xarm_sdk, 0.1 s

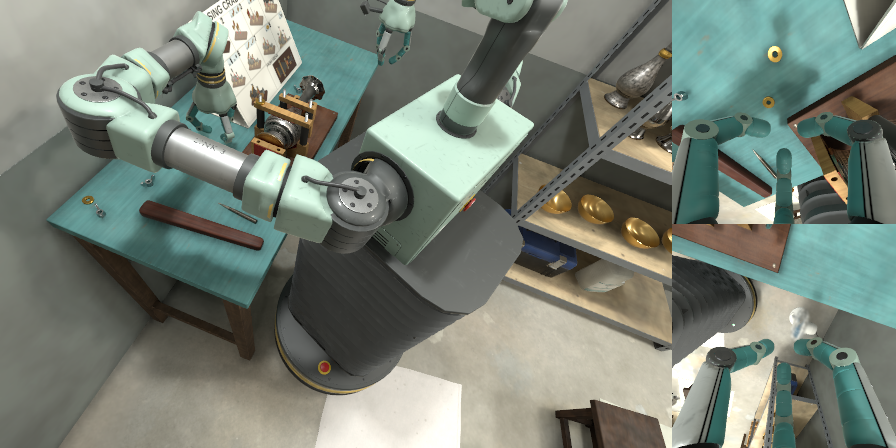R 383 -342 1030, 0 0 -100, 21 -98 0, 27, tips 0 -22 147, 18 11 147, -18 10 147. L 499 146 908, 0 0 -100, 35 -94 1, 34, tips 0 25 133, 22 -12 132, -22 -13 133. Base. Camera -83 478 1522, 27 -50 -83, -71 -68 18
right.set_servo_cartesian([382.6, -342.1, 1030.3, 180.0, -0.1, 12.3])
right.set_gripper_position(160)
right.move_thumb(0.0, -21.5, 146.9)
right.move_index(18.4, 11.1, 147.0)
right.move_middle(-18.2, 10.4, 146.9)
left.set_servo_cartesian([499.2, 146.0, 908.5, 179.7, -0.2, 20.4])
left.set_gripper_position(202)
left.move_thumb(0.0, 24.7, 132.6)
left.move_index(21.5, -12.2, 132.3)
left.move_middle(-21.9, -12.5, 132.6)
base.move(0.0, 0.0, 0.0)

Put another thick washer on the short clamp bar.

right.set_servo_cartesian([382.6, -341.8, 1030.4, 179.9, -0.1, 12.3])
right.set_gripper_position(159)
right.move_index(18.3, 11.1, 147.1)
right.move_middle(-18.1, 10.4, 147.0)
left.set_servo_cartesian([502.6, 174.8, 865.0, 180.0, 0.1, 23.4])
left.set_gripper_position(199)
left.move_thumb(0.0, 24.6, 132.6)
left.move_index(21.6, -12.3, 132.2)
left.move_middle(-21.1, -11.9, 132.7)
